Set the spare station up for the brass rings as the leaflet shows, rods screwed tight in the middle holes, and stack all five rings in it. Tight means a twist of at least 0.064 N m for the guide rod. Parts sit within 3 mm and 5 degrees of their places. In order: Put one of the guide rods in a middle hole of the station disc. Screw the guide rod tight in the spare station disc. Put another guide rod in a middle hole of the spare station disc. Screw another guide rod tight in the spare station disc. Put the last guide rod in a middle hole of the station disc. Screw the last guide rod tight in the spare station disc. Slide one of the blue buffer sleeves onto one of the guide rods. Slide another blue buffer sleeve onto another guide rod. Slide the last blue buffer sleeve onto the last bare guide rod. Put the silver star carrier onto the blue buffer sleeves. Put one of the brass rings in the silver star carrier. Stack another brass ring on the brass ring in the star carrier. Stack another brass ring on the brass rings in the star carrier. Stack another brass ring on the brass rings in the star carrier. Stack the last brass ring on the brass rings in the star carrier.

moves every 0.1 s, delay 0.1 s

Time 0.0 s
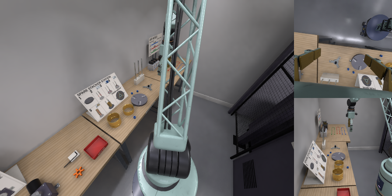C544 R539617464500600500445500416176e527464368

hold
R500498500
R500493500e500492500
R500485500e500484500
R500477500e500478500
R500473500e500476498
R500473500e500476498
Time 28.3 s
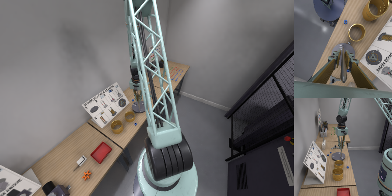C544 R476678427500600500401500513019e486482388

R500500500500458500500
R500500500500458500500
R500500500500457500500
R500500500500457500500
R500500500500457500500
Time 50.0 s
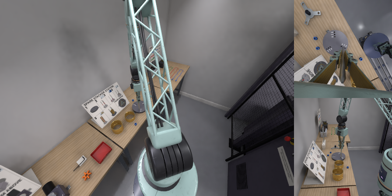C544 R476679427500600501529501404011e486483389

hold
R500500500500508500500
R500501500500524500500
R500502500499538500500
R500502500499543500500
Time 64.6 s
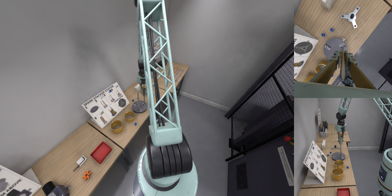C544 R490677450500600501599500490011e498487396

R500499499500517500500
R500500499500534500500
R500500499500542500500
R500500499500543500500
R500500500500543500500
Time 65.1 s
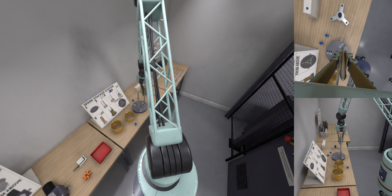C544 R490677450500600501585500447011e498487396

R500501500500543500500
R500501500500543501500
R500501499500543501500
R500501499500543501500
R500501499499543500500
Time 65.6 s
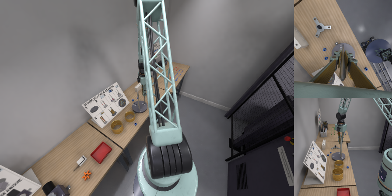C544 R490677450500600501523501403011e498488396

R501501500499542500500
R501501499500543500500
R501501499500543500500
R501501499500543500500
R501501499499543500500
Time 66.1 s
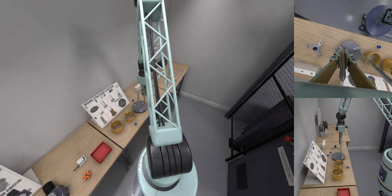C544 R490677450500600501449501414011e498488396

R501501499500542500500
R501501499500543500500
R501501498500542500500
R501501498499543500500
R501501498499543501500
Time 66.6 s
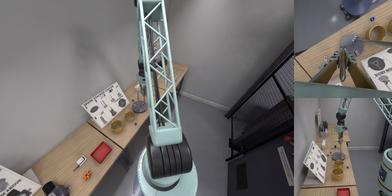C544 R490677450500600501404500473011e498488396

R501501498499543501500
R501501498500542500500
R501501498500542500500
R500501498499543500500
R500501498499543500500
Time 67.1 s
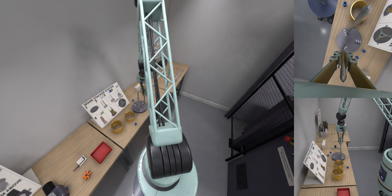C544 R491677450500600501412499547011e498488396

R500501498499543500500
R500501498500542500500
R500501498500543501500
R500501498500543501500
R500501498500543501500
